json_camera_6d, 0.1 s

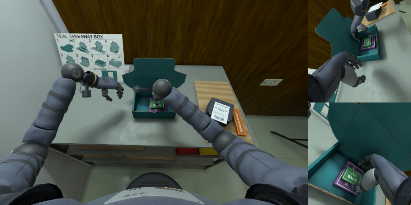R 14 -22 694, -1 59 81, 0 -81 59, 64, tips 15 7 125, 21 86 126, 4 86 125, -12 86 122, -27 88 109. L -200 -25 641, 0 59 81, -88 38 -28, 30, tips 15 -24 124, 21 -69 126, 4 -69 125, -12 -69 121, -27 -71 109. Base. Head 0 54. Camera 1437, 0 -59 -81
{"right": {"position": [0.014, -0.022, 0.694], "rotation": [-1.000, -0.003, -0.005, -0.001, -0.807, 0.590], "gripper": 0.064, "thumb": [0.015, 0.007, 0.125], "index": [0.021, 0.086, 0.126], "middle": [0.004, 0.086, 0.125], "ring": [-0.012, 0.086, 0.122], "little": [-0.027, 0.088, 0.109]}, "left": {"position": [-0.200, -0.025, 0.641], "rotation": [0.470, 0.715, -0.518, -0.883, 0.381, -0.275], "gripper": 0.030, "thumb": [0.015, -0.024, 0.124], "index": [0.021, -0.069, 0.126], "middle": [0.004, -0.069, 0.125], "ring": [-0.012, -0.069, 0.121], "little": [-0.027, -0.071, 0.109]}, "base": [0.000, 0.000, 0.000], "head": [0.000, 0.943]}

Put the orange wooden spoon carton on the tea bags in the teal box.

{"right": {"position": [0.039, -0.036, 0.666], "rotation": [-1.000, -0.001, -0.004, -0.001, -0.806, 0.593], "gripper": 0.056, "thumb": [0.016, 0.015, 0.125], "index": [0.021, 0.082, 0.126], "middle": [0.004, 0.084, 0.125], "ring": [-0.012, 0.084, 0.122], "little": [-0.027, 0.086, 0.109]}, "left": {"position": [-0.200, -0.025, 0.641], "rotation": [0.470, 0.715, -0.517, -0.882, 0.381, -0.276], "gripper": 0.030, "thumb": [0.015, -0.024, 0.124], "index": [0.021, -0.070, 0.126], "middle": [0.004, -0.069, 0.125], "ring": [-0.012, -0.069, 0.121], "little": [-0.027, -0.071, 0.109]}, "base": [0.000, 0.000, 0.000], "head": [0.000, 0.943]}
